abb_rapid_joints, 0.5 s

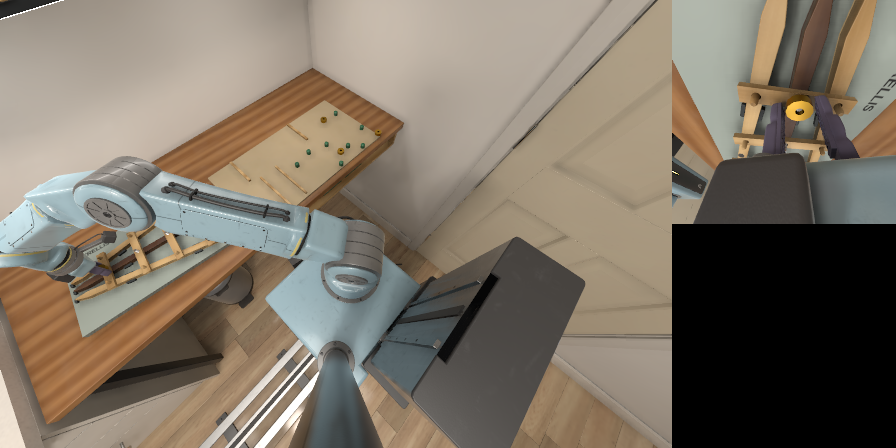R joints -34 64 24 56 -45 75 -69, 551 472 934, 0 1 -100, 97 24 0, 31. Torso joints 580. Base. Camera -17 140 1546, 30 -32 -90, -72 -69 0
MoveAbsJ [-34.0,64.1,24.0,56.1,-44.8,75.2,-69.1], vmax, fine, tool0;
g_MoveTo 31.3;
Set_torso [579.8];
Set_base [0.0,0.0,0.0];

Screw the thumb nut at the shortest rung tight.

MoveAbsJ [-29.4,65.5,32.6,56.5,-54.0,77.1,-123.6], vmax, fine, tool0;
Set_base [0.0,0.1,0.0];
